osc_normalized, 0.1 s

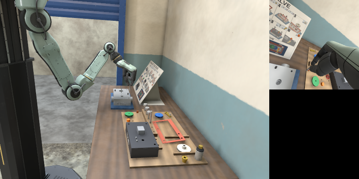R 471 338 988, 8 0 -100, 99 6 8, 0, tips 19 46 149, 22 66 150, 8 54 76, -14 51 68. Base. Camera 748 -782 1343, -20 92 -32, 97 23 7

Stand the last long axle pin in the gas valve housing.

[-0.104, 0.125, -0.033, -0.001, -0.002, 0.081, 1.00, 0.000, 0.000, 0.000, 0.000, 0.000, 0.000, 0.000, 0.000, 0.000, 0.000, 0.000, 0.000, 0.000, 0.000, 0.000]
